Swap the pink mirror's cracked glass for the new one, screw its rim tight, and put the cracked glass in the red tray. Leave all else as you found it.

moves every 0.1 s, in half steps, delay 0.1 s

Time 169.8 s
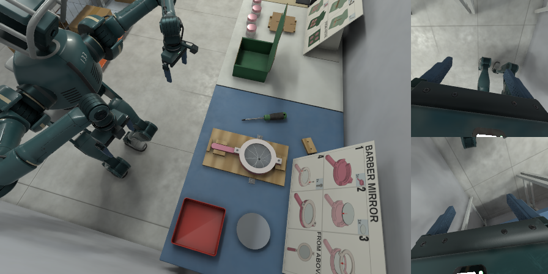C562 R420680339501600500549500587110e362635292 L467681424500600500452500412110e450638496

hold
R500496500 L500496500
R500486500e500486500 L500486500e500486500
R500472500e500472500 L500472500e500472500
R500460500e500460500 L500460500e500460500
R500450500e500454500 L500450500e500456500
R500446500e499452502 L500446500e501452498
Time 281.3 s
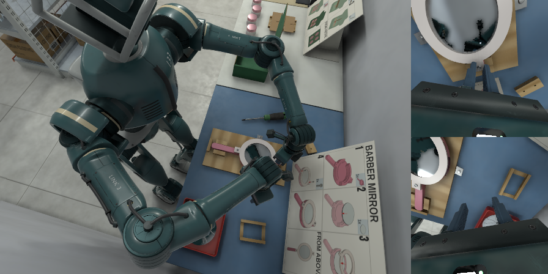C562 R533684295500600500537500407052e471610258 L572706331499600500555500583015e550633401

L500500500501378498500
L500500500500382500500
L500500500500380500500e501492498
L500500500502378501500
L500498500502380501500
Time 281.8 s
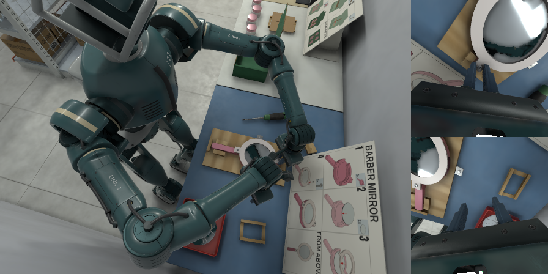C562 R533684295500600500537500407052e471610258 L572706331500600500452500588015e550631401

L500500500500380500500
L500500500500378500500
L500500500500378500500
L500500500502404501500
L500500500500450500500
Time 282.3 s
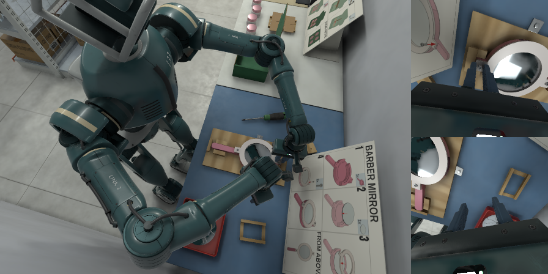C562 R533684295500600500537500407052e471610258 L572706331500600500400500506015e550632401

L498500499500486500500
hold
hold
L500500500500516500496
L500502500500538500500
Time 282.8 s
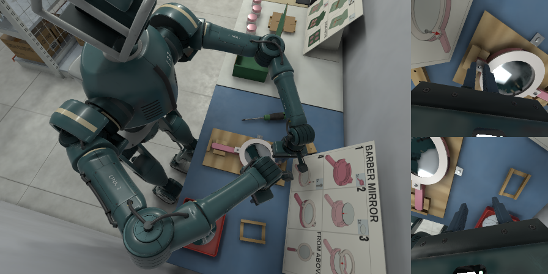C562 R533684295500600500537500407052e471610258 L571706331500600500400500503011e550632401

L500502500500572500497
L500500500500602500500
L501500498500620500497
L500500500498622499500
L500500500498622499500
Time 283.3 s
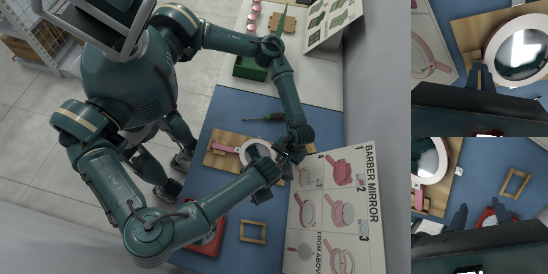C562 R533684295500600500537500407052e471610258 L571707331500600500430500571008e550632401

L500500500500622500500
L500500500500622500500
L500500500500622500500
L500500500500622500500
L500500500500622500500
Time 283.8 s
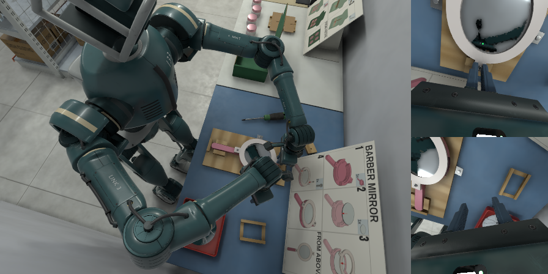C562 R533684295500600500537500407052e471610258 L571707331500600500530500595008e550633401

L500500500499622502500e499494502
L500500500497620501500
L500500500498622499500
L500500500500622500500
L500500500500620500500
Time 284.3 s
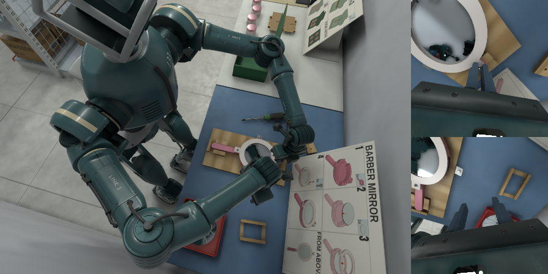C562 R533684295500600500537500407052e471610258 L571707331500600500599500516008e550632401

L500500500500622500500
L500500500498624499500
L500500500500622500500
L500500500499620502500
L500500500499622502500
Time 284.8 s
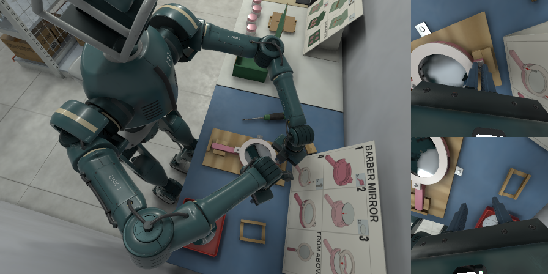C562 R533684295500600500537500407052e471610258 L571707331500600500551500414008e550633401

L500500500498620499500
L502500501498622499500
L502500501500622500500e500494500
L500500500500622500500
L500500500500622500500
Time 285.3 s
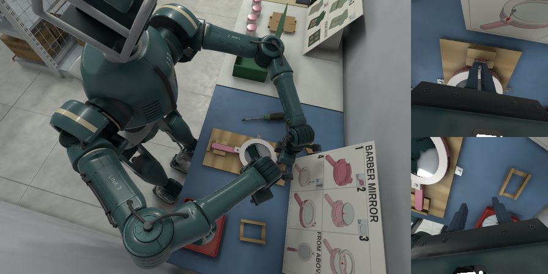C562 R533684295500600500537500407052e471610258 L571707331500600500447500415008e550633401

L500500500500614500500
L501500498500574500500
L501500498500528500500
hold
hold
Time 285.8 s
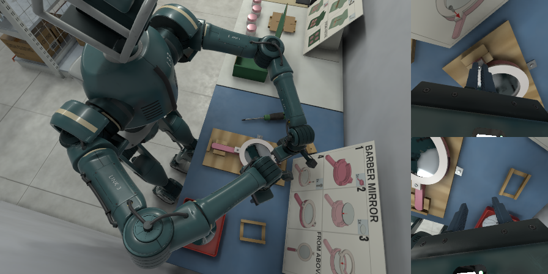C562 R533684295500600500537500407052e471610258 L571707331500600500411500455008e550633401

L500500500500476500507
L500500500500448500500
L500500500500416500500
L500500500500394500500
L500500500500382500500
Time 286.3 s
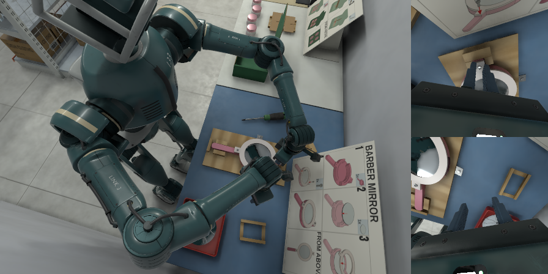C562 R533684295500600500537500407052e471610258 L571707331500600500447500415015e550633401

L500500500500380500500
L500500500502378501500e499492497
L500500500502378501500
L500500500501378498500
L499502502501378498500
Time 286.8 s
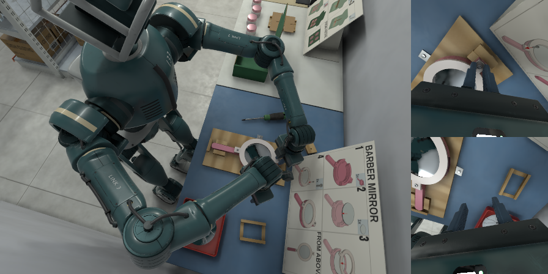C562 R533684295500600500537500407052e471610258 L571707331500600500550500413015e550632401

L502500501500378500500
L500498500500378500500
L500500500502378501500
L500500500502378501500
L500500500500378500500
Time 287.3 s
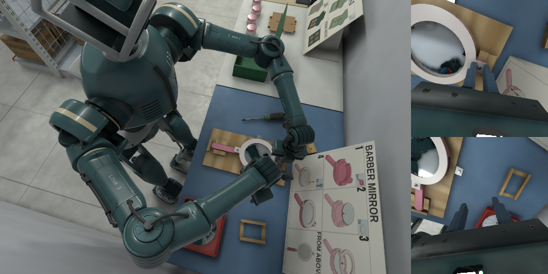C562 R533684295500600500537500407052e471610258 L572707331500600501600500505015e550633400

L500500500501380498500
L500500500500378500500
L498500499500378500500e502494501
L500500500500380500500
L500498500502378501500
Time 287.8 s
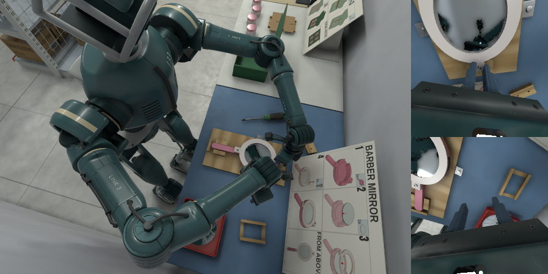C562 R533684295500600500537500407052e471611258 L571707331500600500542500591015e550632401

L500498500502378501500
L500500500502378501500
L500502500501380498500
L500500500500378500500
L500500500500378500500
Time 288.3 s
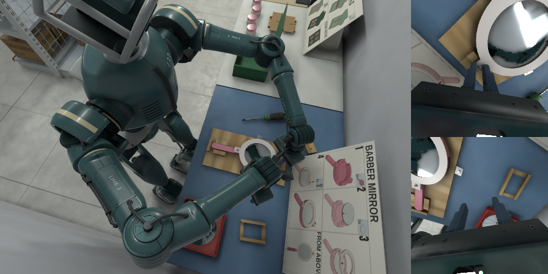C562 R533684295500600500537500407052e471611258 L571707331500600500440500580015e550632401

L500500500502384501500
L500500500502426501500
L500500500500470500500
hold
L500500500
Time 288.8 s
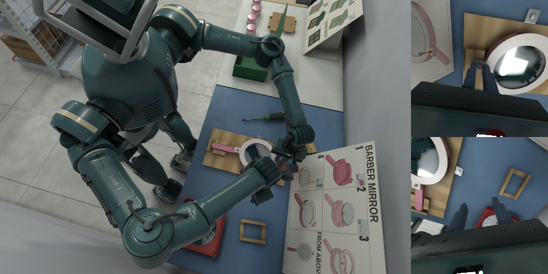C562 R533684295500600500537500407052e471611258 L571707331500600500406500535015e550632401

L500500500500504500496
L501500498500516500500
L501500498500536500497
L500500500500572500500
L500500500500604500500
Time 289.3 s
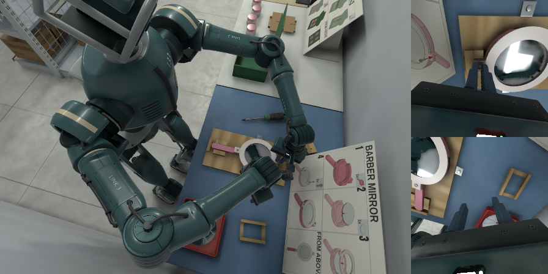C562 R533684295500600500537500407052e471611258 L571707331500600500420500560008e550632401

L500500500500620500500e499494496
L500500500498624499497
L500500500498622499500
L500500500500622500500
L500500500500624500500
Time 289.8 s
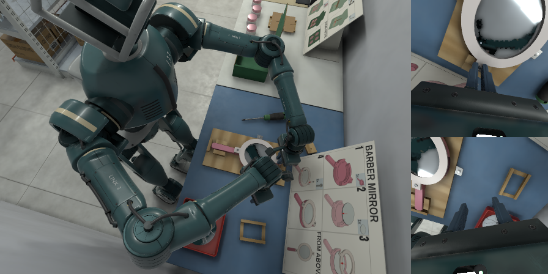C562 R533684295500600500537500407052e471610258 L571707331500600500515500599008e550632401

L500500500500624500500
L502500501500622500500
L500500500499624502500
L500500500499622502500
L500500500498624499500
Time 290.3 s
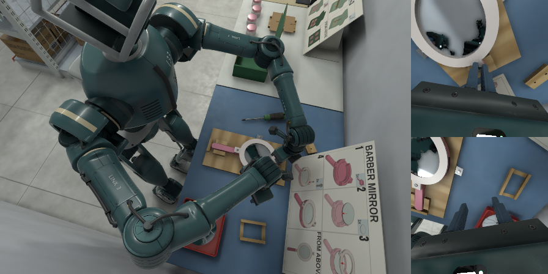C562 R533684295500600500537500407052e471610258 L571707331500600501591500541008e550633400

L500500500498624499500
L502500501500622500500
L502500501500624500500
L502500501499624502500
L502500501499624502500
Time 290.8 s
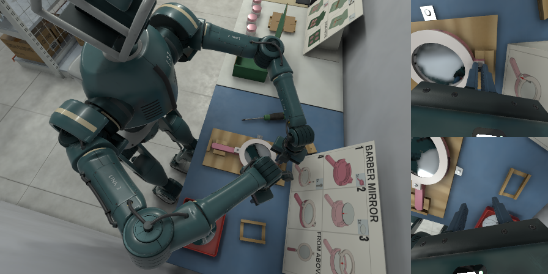C562 R533684295500600500537500407052e471610258 L571707331500600500570500429008e550633401

L500500500500622500500
L502500501498624499500
L502500501498626499500
L502500501498622499500e501492503
L500500500500622500500
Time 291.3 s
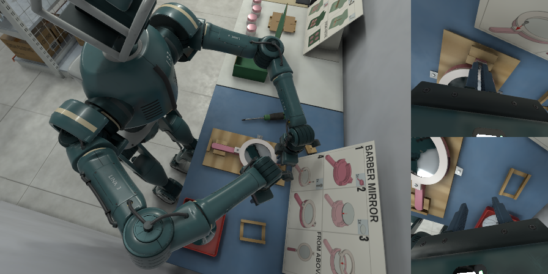C562 R533684295500600500537500407052e471610258 L571707331500600500478500402008e550633401

L500498500500624500500
L500498500500616500500
L500498500500576500500
hold
hold
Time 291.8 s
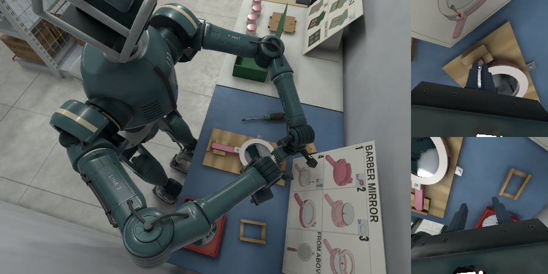C562 R533684295500600500537500407052e471610258 L571707331500600500411500455008e550633401

hold
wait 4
L500496500498500499540
L500496500498500499540
L500500500500500500539
hold
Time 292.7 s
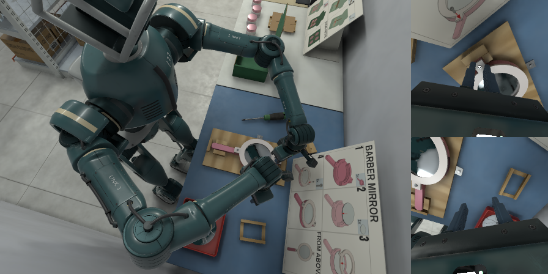C562 R533684295500600500537500407052e471610258 L572706331500600499411500455026e550633401

hold
hold
hold
hold
L500492500
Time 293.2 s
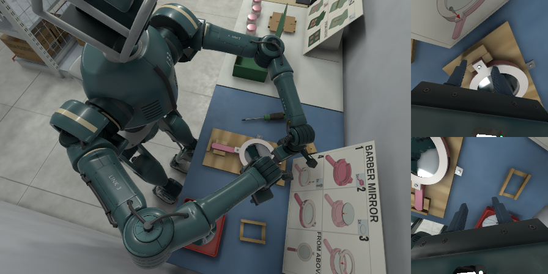C562 R533684295500600500537500407052e471610258 L571706331500600500411500455052e550633401

L499476502
L500466513500492500500
L496464532500480500500
L496474561500464500500
L493486590500446500500
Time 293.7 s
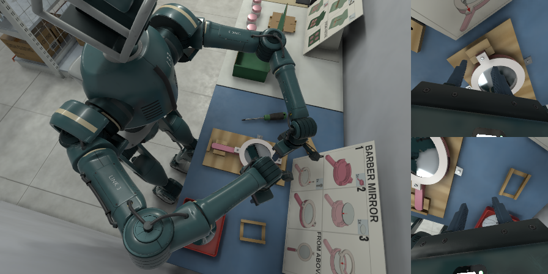C562 R533684295500600500537500407052e471610258 L571699338500600499418500443052e551628409

L490496606502436501500
L490500608502434501500
L488500605502434501500
L491500604499434502500
L491500604499436502500e475490595
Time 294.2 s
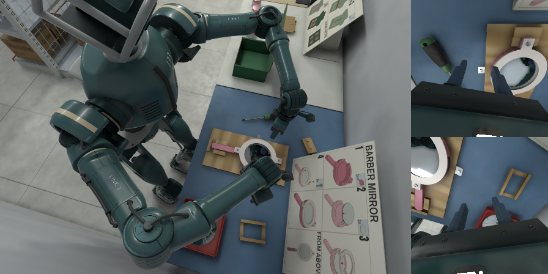C562 R533684295500600500537500407052e471610258 L568699365501600500463500407052e549627436

L490500606502434501500
L491498589502444501500
L492500565502460501500
L498500535500478500500
hold
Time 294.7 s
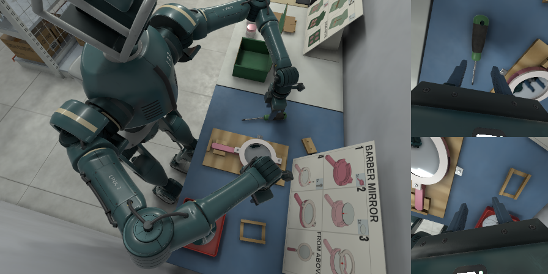C562 R533684295500600500537500407052e471610258 L567699385501600500504500400052e542625454

L499500502
hold
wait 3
L502502501
hold
hold
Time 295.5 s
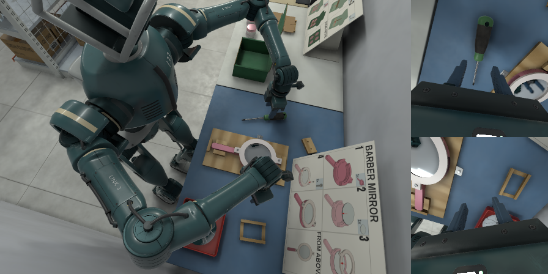C562 R533684295500600500537500407052e471610258 L567699385500600500505500400052e542625454

hold
L503510499499496502500
L504522499499492502500
L506540500499490502500
L508552502500492500500
L504554501500494500500
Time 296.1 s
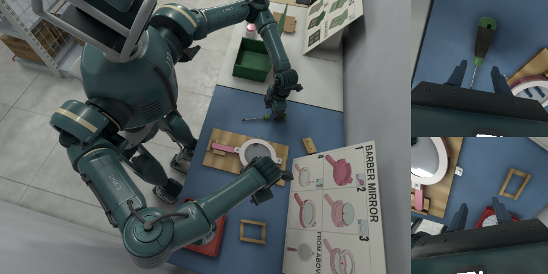C562 R533684295500600500537500407052e471610258 L568705385499600500510500401052e543627453

L502546501
L500532500
L500518500
L500508500
hold
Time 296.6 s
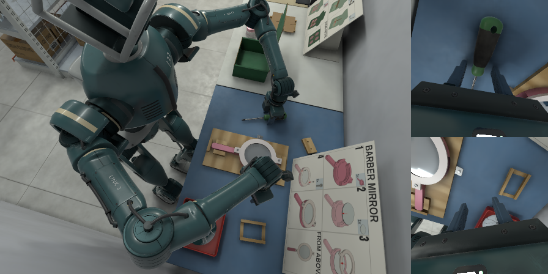C562 R533684295500600500537500407052e471610258 L568714385499600500512500401052e544631451

L500500500
hold
L500500500500500500460
L500500500500500500460
L500500500500500500460
L500500500500500500462
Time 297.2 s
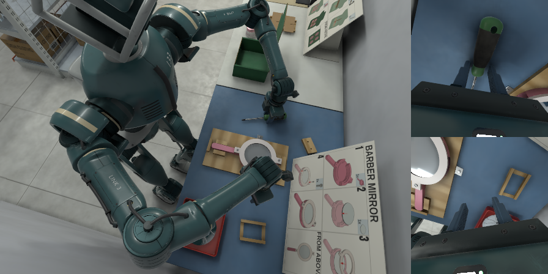C562 R533684295500600500537500407052e471610258 L568714385499600500512500401029e544631451

hold
hold
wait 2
R500500500500500500506 L500488500
L500474500
L500456500
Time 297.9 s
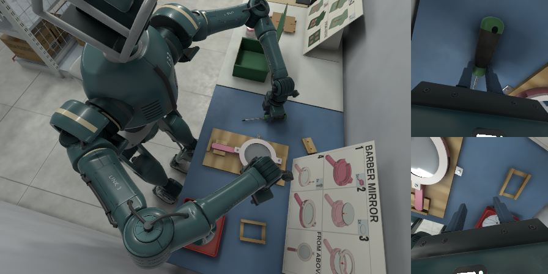C562 R533684295500600500537500407058e471610258 L568712385499600500512500401026e544631451

L500446500
L500440500
L500444500e498474508
L500452500
L499462497500502500500
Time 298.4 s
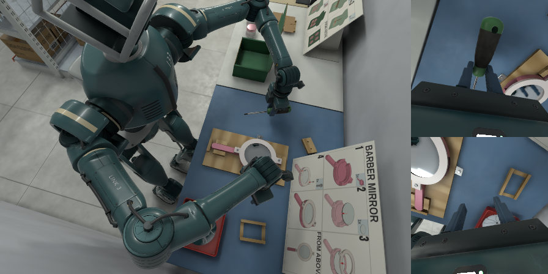C562 R533684295500600500537500407058e471610258 L568698385499600500512500401026e542625454

L494470486497508495500
L488474471495514488500
R500498500500498500500 L477474445490526478500
R503494503503492499500 L471472426486536471500
R510480509509474497500 L463468411483542466500
